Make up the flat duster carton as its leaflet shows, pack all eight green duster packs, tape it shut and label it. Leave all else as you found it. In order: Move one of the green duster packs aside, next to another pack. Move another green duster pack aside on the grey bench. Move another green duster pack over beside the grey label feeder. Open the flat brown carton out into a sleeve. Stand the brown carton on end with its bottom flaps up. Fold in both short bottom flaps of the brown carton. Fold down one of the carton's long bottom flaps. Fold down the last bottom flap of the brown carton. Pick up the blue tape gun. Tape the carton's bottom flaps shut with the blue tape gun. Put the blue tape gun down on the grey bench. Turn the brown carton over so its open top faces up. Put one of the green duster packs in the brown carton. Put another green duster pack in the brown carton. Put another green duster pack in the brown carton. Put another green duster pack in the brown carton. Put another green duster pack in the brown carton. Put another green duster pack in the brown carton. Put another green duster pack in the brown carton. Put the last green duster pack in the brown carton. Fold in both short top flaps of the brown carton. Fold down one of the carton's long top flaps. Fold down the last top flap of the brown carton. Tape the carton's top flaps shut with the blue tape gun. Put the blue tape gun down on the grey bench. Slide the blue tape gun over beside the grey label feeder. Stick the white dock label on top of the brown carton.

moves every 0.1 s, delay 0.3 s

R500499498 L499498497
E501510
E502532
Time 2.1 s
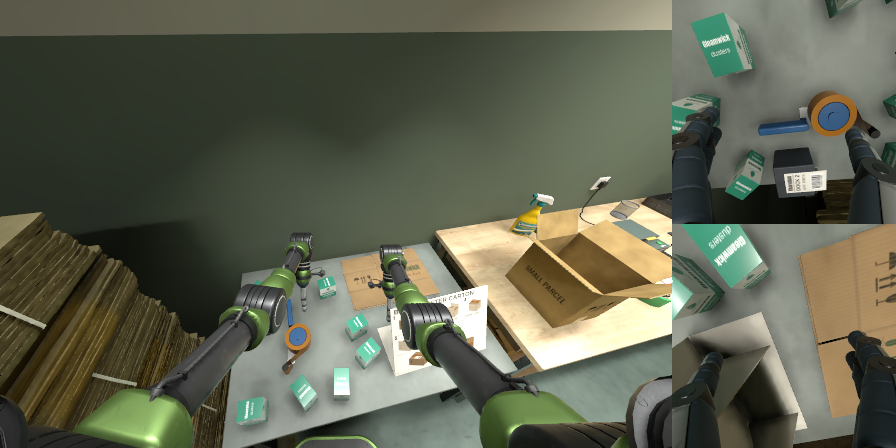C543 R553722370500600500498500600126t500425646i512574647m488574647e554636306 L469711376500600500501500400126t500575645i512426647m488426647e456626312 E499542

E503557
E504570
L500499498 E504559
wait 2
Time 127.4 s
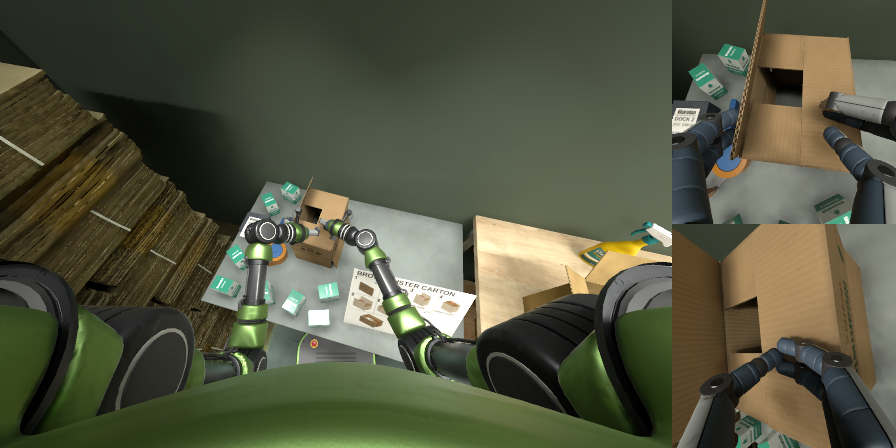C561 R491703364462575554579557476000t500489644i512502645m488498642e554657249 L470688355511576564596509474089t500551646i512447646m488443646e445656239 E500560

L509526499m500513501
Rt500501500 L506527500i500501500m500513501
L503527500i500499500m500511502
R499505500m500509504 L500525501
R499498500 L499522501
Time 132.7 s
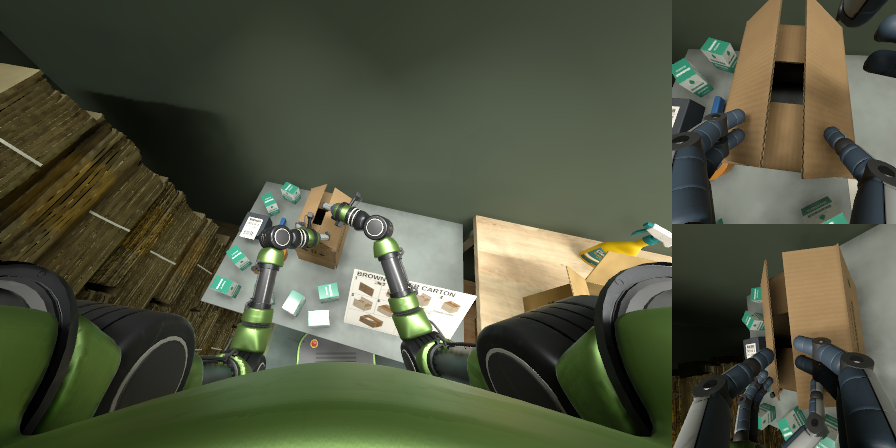C561 R496675362462575554578557476020t500481646i512518647m488519647e555657245 L479692353511577563596508473079t500549646i512453647m488452647e444656237 E500560

L500467499
hold
hold
hold
hold
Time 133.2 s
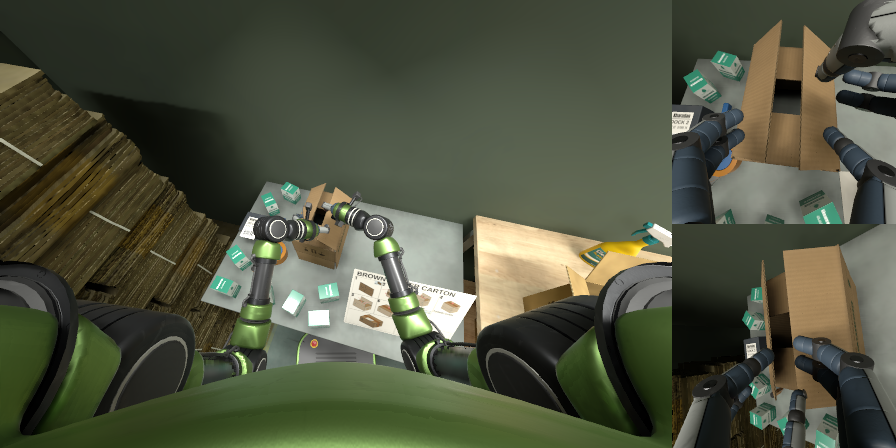C561 R496675362462575554578557476020t500481646i512518647m488519647e555657245 L479679353511577563596508473083t500551646i512450647m488450647e444656239 E500560

hold
hold
hold
R500499498
L501499498
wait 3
R506494501506495492500t500496500i500504500m500503500 L502495479498503502500
R514488504512491483500t500488500i500512500m500512500 L507491459497507504500
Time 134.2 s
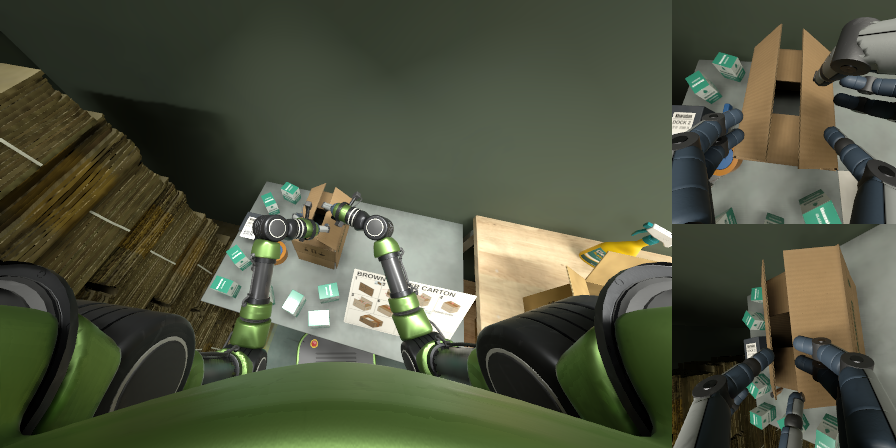C561 R496675362462575554578557476020t500481646i512518647m488519647e555657245 L479677353511577563596508473084t500551646i512450647m488450647e444656240 E500560

R524482507519486473500t500486500i500514500m500514500 L525490443502517506500
R531480508523484466500 L542494438508525505500
R536481508525484461500 L546505444504520501500
R539484506526484459500 L538515455496509497500
R539488503526485458500 L523516472492501496500
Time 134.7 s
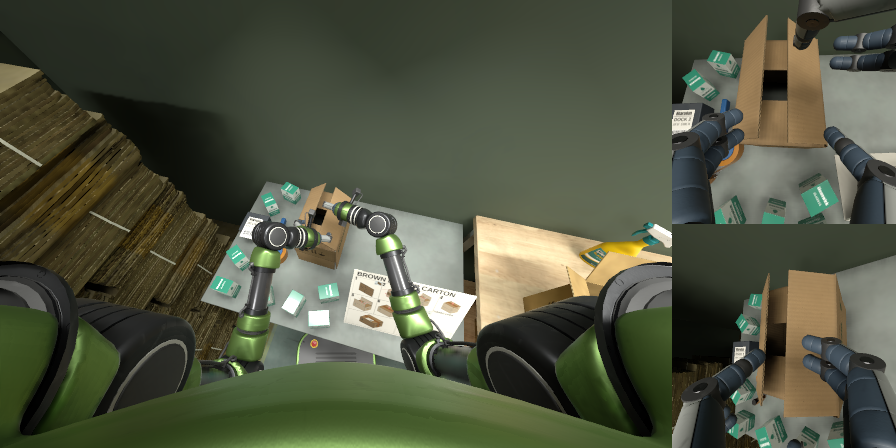C561 R501671363470573561589544491042t500469646i512529647m488529647e555657246 L483675341514577562592512464084t500551646i512450647m488450647e443656234 E500560

R539492500526486457500
R535494495526487456500
R532497490526488456500
R526497483525487456500
R521496479524487457500
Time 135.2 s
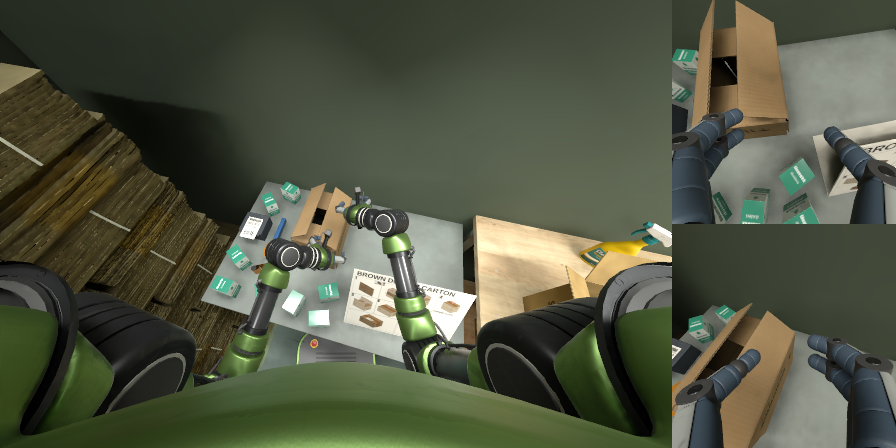C561 R516666366493558581598488517049t500466646i512533647m488533647e555657244 L495679327523579558588509453084t500551646i512450647m488450647e438654225 E500560

R513496478521488461500
R508495480517490467500
R504496486512493478500
hold
hold
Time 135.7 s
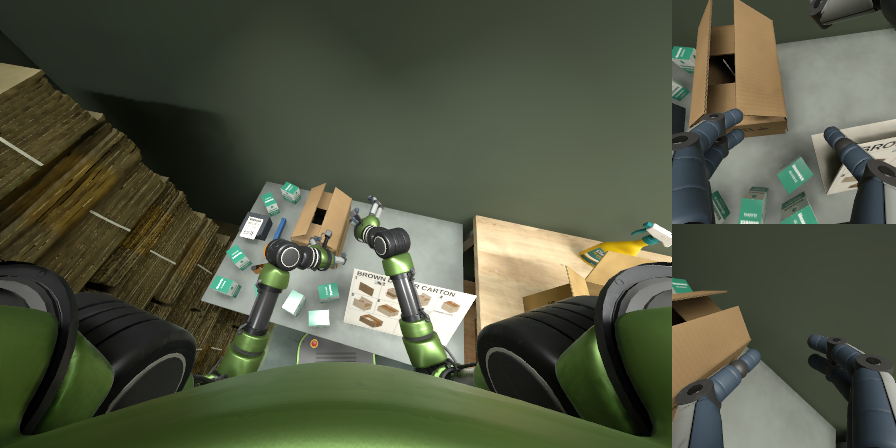C561 R526664361503529596571432519049t500466646i512533647m488533647e559656231 L495679327523579557588508453084t500551646i512450647m488450647e438654225 E500560

hold
hold
hold
B501503502
B502510509
B503520518
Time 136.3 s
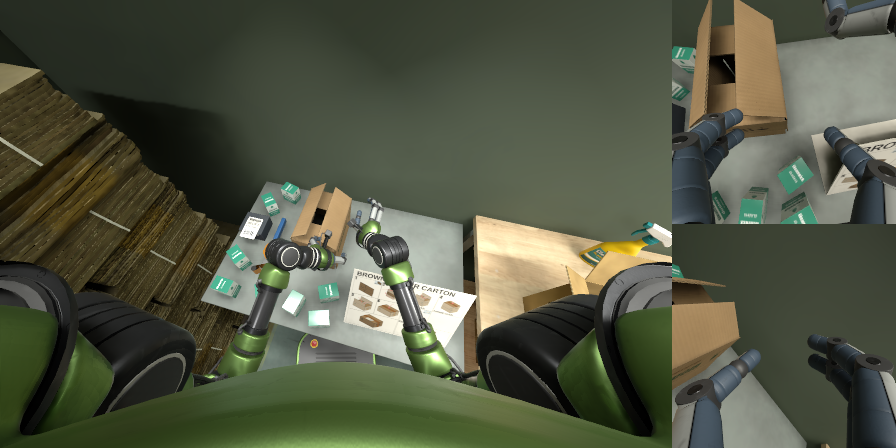C561 R526663358502521598559421516049t500466646i512533647m488533647e561655226 L495679327523579557588508453084t500551646i512450647m488450647e438654225 E500560

B505531528
L494500499 B506541537
B507549544
L496500500500500499500 B507556550
B508561554
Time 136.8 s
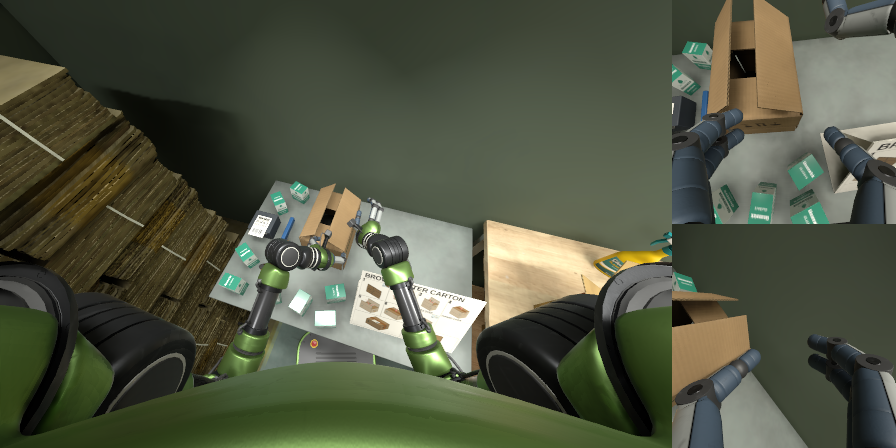C561 R525663358502521598559421516049t500466646i512533647m488533647e558655227 L494679328522579557588509453084t500551646i512450647m488450647e435654225 E500560

L501499498 B508564557
B508565559
B508564559
B508561556
B508557551
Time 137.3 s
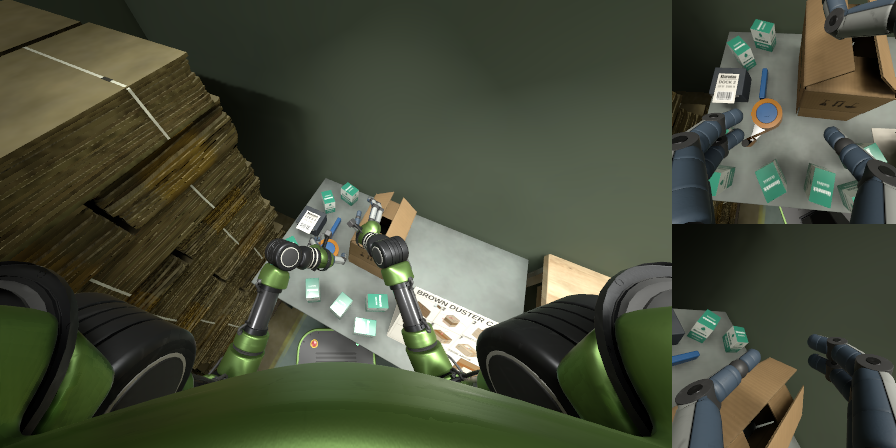C561 R526663358502522598559421516049t500466646i512533647m488533647e561655225 L495679327523579557588508453084t500551646i512450647m488450647e438654224 E500560

R501499498500500500500 B507551546
B506543539
B505534531
B504524522
B502513513
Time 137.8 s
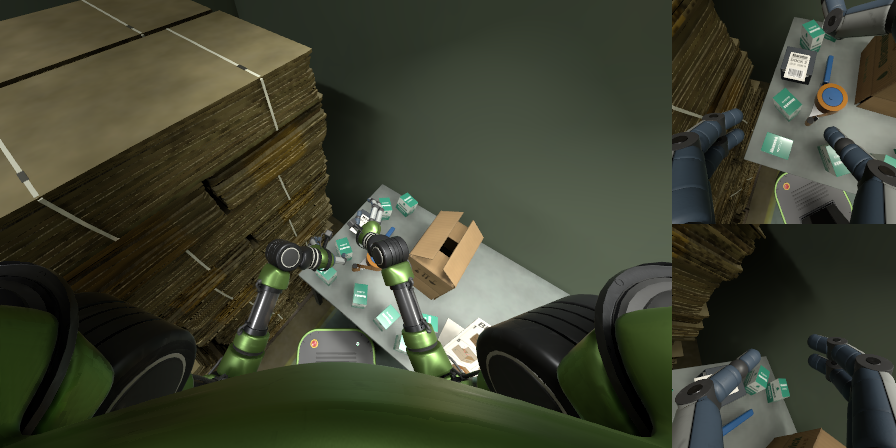C561 R527663358503522598559421516049t500466646i512533647m488533647e560655227 L496679327523579557588508453084t500551646i512450647m488450647e436654224 E500560

hold
R504500499
hold
hold
hold
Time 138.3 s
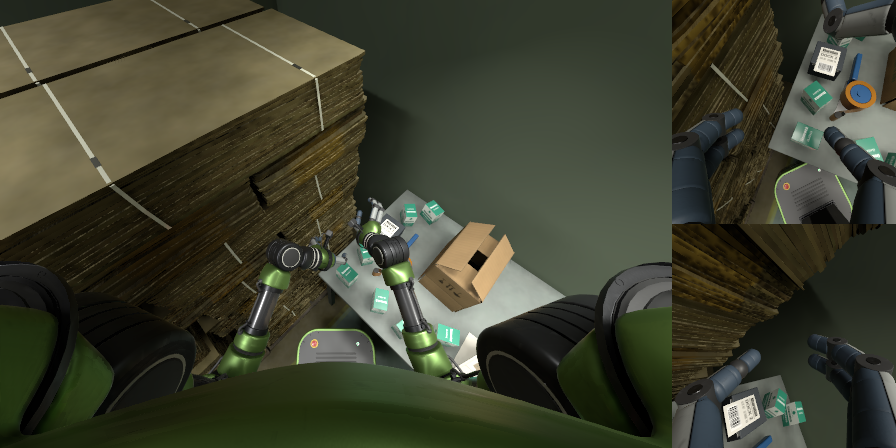C561 R527663358503522598559421516049t500466646i512533647m488533647e563655225 L497679327523579557588508453084t500551646i512450647m488450647e440654225 E500560

hold
R506514504496498490500
R518531508491497480500
R531548511485495470500
R541558512481493464500
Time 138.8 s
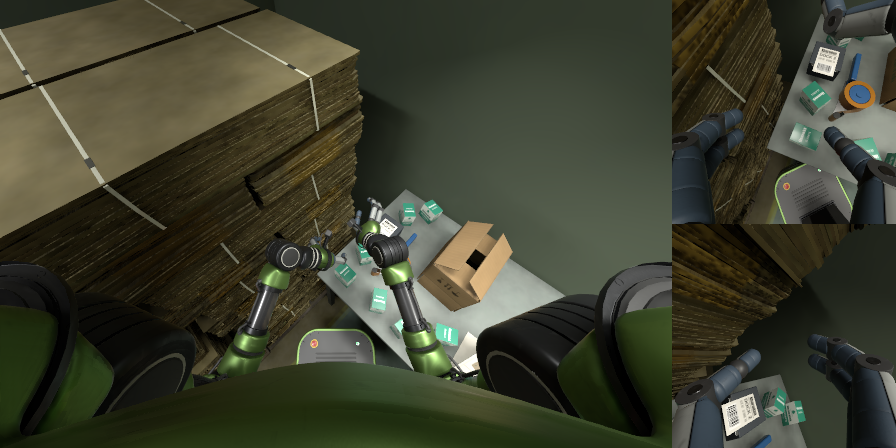C561 R526663358503522598559421516049t500466646i512533647m488533647e561655226 L495679327523579557588508453084t500551646i512450647m488450647e438654225 E500560

R547563511477492462500
R551564508474491462500
R553563504472491464500
R556561501470490466500
R559559498469490468500
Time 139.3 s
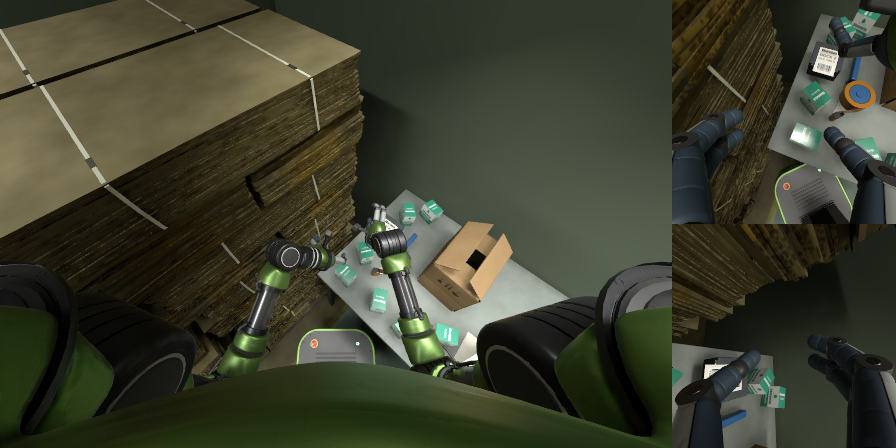C561 R537681362506537593525410535049t500466646i512533647m488533647e558656234 L495679327523579557588508453084t500551646i512450647m488450647e437654225 E500560

R560558496468488470500
R561557495468486473500
R560558495468484475500
R558560496470480478500
R554562498473476481500
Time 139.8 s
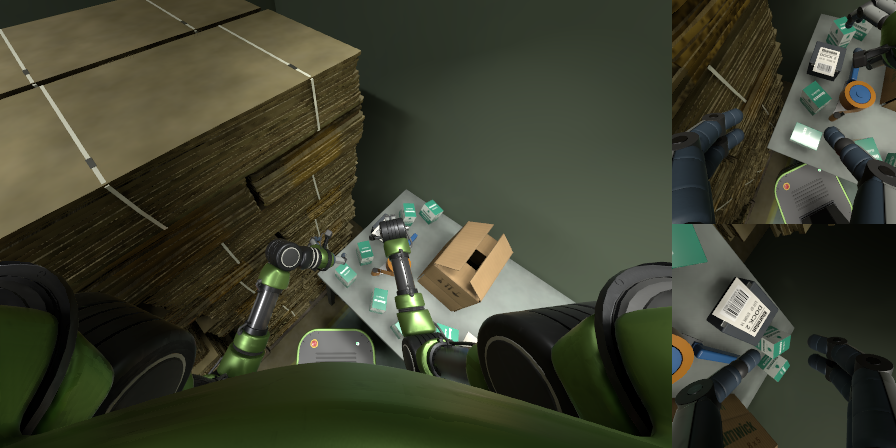C561 R557703363517562576483426565049t500466646i512533647m488533647e555657248 L496679327523579557588508453084t500551646i512450647m488450647e438654225 E500560

R543559499478473485500
R532552501483474490500
R519535500490481494500
R509519500
hold
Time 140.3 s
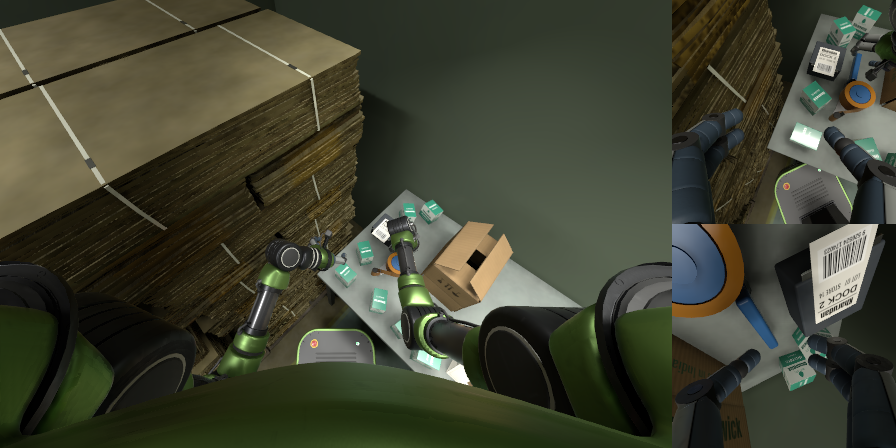C561 R582730362523583551442469576049t500466646i512533647m488533647e556654263 L495679327523579557588508453084t500551646i512450647m488450647e438654225 E500560

hold
hold
hold
hold
hold
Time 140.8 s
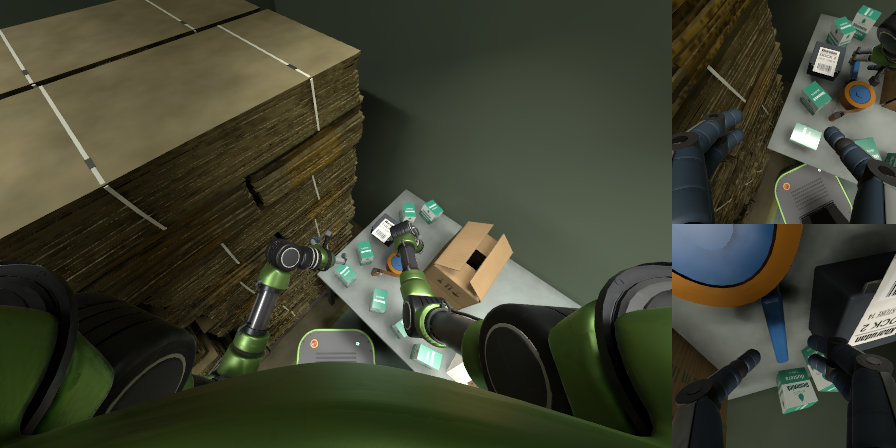C561 R586739362519586547429479567049t500466646i512533647m488533647e557653268 L495679327523579557588508453084t500551646i512450647m488450647e437654225 E500560

hold
R500499500
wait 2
R501511500t500504500i500496500m500496500
R501523500t500504499i500497499m500497499
R502533500t500503500i500497500m500497500
R501535499t500504499i500497500m500496499
R501526499500499500500t500503500m500497500
